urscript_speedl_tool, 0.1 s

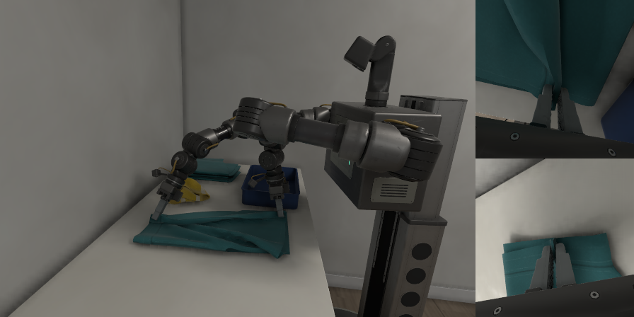R -270 472 897, -42 82 -39, 3 44 90, 6. L 172 472 952, 21 98 -6, 14 3 99, 10. Base. Camera 503, 1 27 96, 100 -3 0

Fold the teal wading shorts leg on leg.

speedl(in_tool([-0.003, 0.005, 0.003, 0.00, 0.00, 0.00]), a=5) # right
rq_move(148) # right
speedl(in_tool([0.003, 0.000, 0.006, 0.02, -0.08, 0.00]), a=5) # left
rq_move(149) # left
set_base([0.000, 0.000, 0.00])
